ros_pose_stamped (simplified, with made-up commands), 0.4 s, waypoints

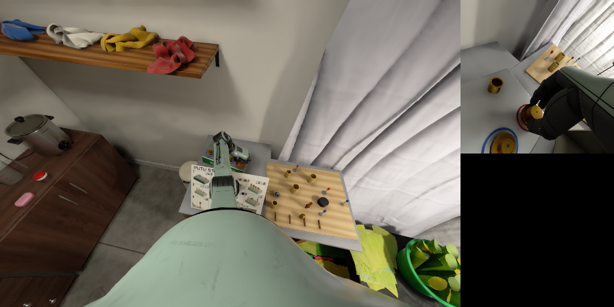R 690 -97 893, 1 -1 -100, -11 -99 1, 29, tips 18 33 148, 31 79 150, 8 83 150, -13 51 67. Base. Camera 103 30 1767, 60 -6 -80, -7 -100 2
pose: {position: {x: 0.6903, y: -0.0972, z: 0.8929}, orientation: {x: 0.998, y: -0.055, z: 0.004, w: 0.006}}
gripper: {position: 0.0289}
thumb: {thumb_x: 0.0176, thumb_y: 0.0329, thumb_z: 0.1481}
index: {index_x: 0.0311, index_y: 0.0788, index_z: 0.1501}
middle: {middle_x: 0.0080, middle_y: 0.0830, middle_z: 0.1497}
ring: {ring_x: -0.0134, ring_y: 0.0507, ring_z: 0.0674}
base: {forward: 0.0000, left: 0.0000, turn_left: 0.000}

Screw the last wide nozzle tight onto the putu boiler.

pose: {position: {x: 0.6901, y: -0.0970, z: 0.8922}, orientation: {x: 1.000, y: -0.028, z: 0.002, w: 0.001}}
gripper: {position: 0.0397}
thumb: {thumb_x: 0.0198, thumb_y: 0.0258, thumb_z: 0.1491}
index: {index_x: 0.0309, index_y: 0.0866, index_z: 0.1500}
middle: {middle_x: 0.0080, middle_y: 0.0861, middle_z: 0.1498}
ring: {ring_x: -0.0134, ring_y: 0.0499, ring_z: 0.0777}
base: {forward: 0.0001, left: 0.0000, turn_left: 0.000}
